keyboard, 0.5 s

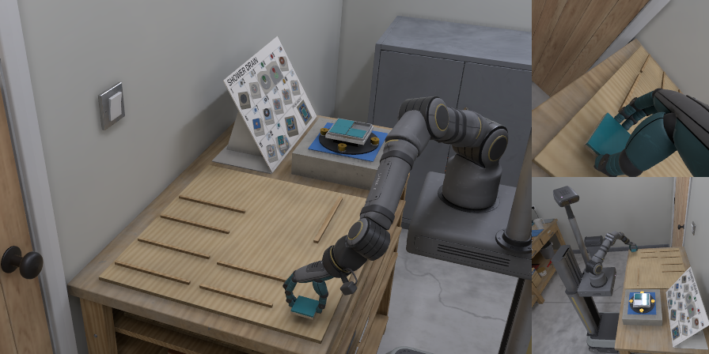R 97 899 1031, -2 100 0, -93 -2 38, 44, tips 12 11 104, 18 67 106, 3 68 105. Base. Camera 947, 1 50 86, 100 -2 0

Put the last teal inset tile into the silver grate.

> d27 r19 w98 e10 x15
